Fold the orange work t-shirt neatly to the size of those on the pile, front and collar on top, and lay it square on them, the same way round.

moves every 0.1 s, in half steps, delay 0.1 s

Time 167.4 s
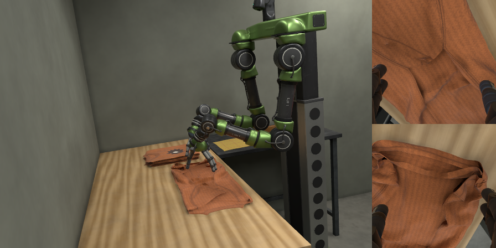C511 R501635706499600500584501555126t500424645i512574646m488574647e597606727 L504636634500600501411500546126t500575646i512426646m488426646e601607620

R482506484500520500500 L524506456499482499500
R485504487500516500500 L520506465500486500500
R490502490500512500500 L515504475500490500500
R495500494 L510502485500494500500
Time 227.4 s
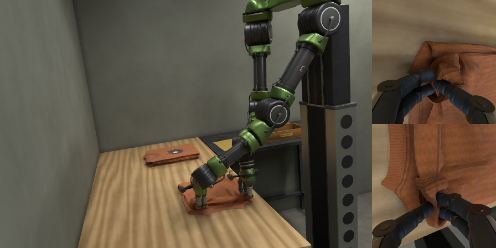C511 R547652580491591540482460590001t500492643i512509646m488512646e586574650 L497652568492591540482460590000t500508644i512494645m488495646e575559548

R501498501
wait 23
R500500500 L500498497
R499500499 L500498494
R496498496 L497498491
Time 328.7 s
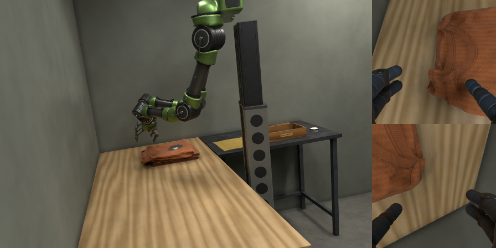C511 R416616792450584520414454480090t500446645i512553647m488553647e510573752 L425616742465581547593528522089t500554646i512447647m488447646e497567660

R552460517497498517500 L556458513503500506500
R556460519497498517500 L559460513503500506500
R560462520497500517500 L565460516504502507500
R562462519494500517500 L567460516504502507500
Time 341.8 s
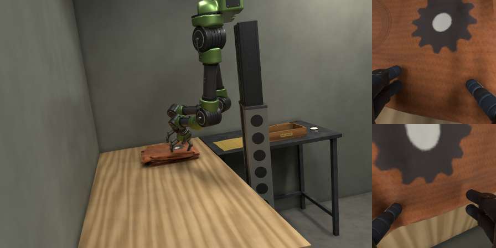C511 R465640798461589523409465479091t500445646i512553647m488553647e546576739 L475642749468584544594524523090t500555645i512447647m488447646e521575649

R504466499498500510500 L503466500500500503500
R503456497497500511500t500499500 L503456500t500501500
R503448497497500514500t500503501 L501446499498500504500t500499500
R501444499497500514500t500504501 L501442499498500504500t500497500
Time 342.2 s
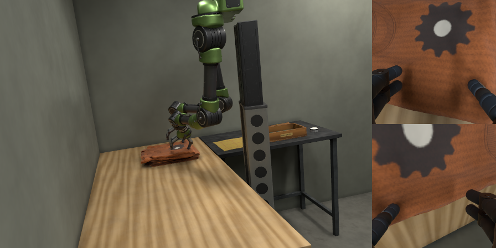C511 R466635798456587522410461479094t500442645i512553647m488553647e548575737 L475637750467584543594525522093t500557645i512447647m488447646e521575648

R500440500497500517500 L500440500500500506500
R497438506497500517500 L500438500501500504500
R494438505495500518500 L497436500503500506500
R491436508495500518500 L496434501504502507500
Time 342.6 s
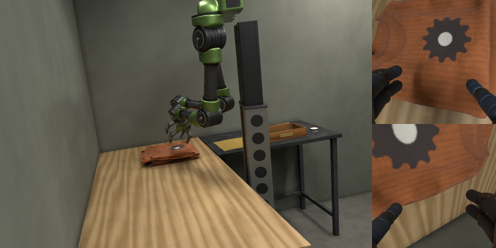C511 R465625798448583519415452480090t500445646i512553647m488553647e550575735 L475626750465583543593528522090t500555645i512447647m488447646e522575648

R487434509495498521500 L494432503504502510500
R484432512494498522500 L494430503504502510500
R481430512494498522500 L493426501505502512500
R480430513494498522500 L491426503507504510500
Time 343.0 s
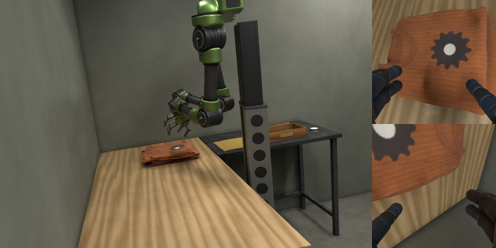C511 R463613800438577516421441482090t500446646i512553647m488553647e549575734 L473614750461580545592532522090t500555645i512447647m488447646e522575648

R477430516494498522500 L491426503507504510500
R477432516492498524500 L491430503507504510500
R478440515494500522500 L491438503505502512500
R484450512495500518500 L493448501505502509500
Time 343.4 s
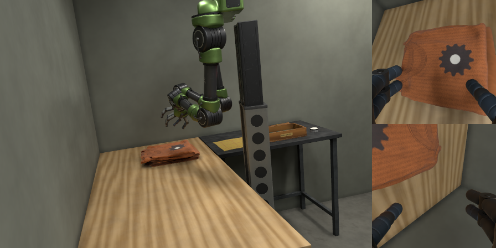C511 R458601803428568512431430484090t500446646i512553647m488553647e545576735 L471601751457576549590537521090t500555645i512447647m488447646e522575648

R488464508497500511500 L496462501504502507500
R493476504498498507500 L497474500
hold
R500494500500500503500 L501494499501500501500
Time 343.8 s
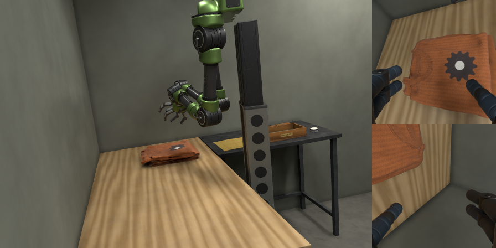C511 R455594805422562510437424486090t500446646i512553647m488553647e542576737 L470594752455573552589541521090t500555645i512447647m488447646e521575649

hold
R503498497
hold
hold
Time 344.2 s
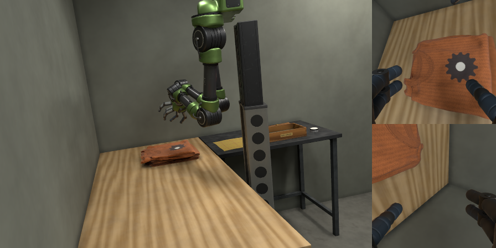C511 R455593805422561510438423486090t500446646i512553647m488553647e542576738 L470593752454572552589541521090t500555645i512447647m488447646e521575649

hold
hold
hold
hold
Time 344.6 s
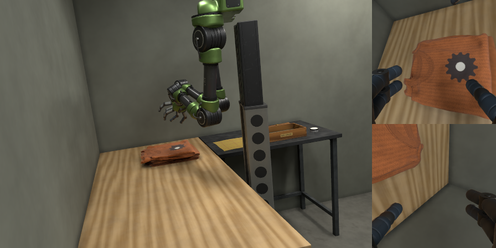C511 R455593805422561510438423486090t500446646i512553647m488553647e542576737 L470593752454572552589541521090t500555645i512447647m488447646e521575649

hold
hold
hold
hold
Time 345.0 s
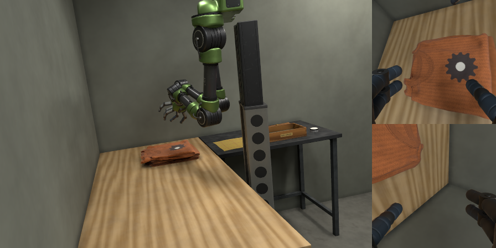C511 R455593805422561510438423486090t500446646i512553647m488553647e542576737 L470593752454572552589541521090t500555645i512447647m488447646e521575649

done
